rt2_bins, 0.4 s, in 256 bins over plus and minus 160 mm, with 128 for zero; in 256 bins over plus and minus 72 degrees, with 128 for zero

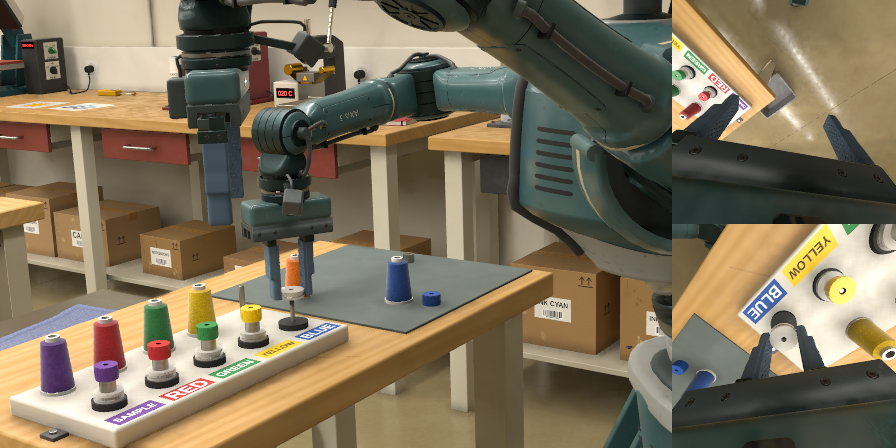R 416 -279 74, 0 1 -100, 93 38 0, 32. L 448 130 280, 0 0 -100, 0 100 0, 110. Base. Camera 339 1143 479, 1 -98 -22, -100 0 -5

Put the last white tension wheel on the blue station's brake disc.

0 128 128 108 128 128 128 255 128 128 128 128 128 128 0 128 128 128
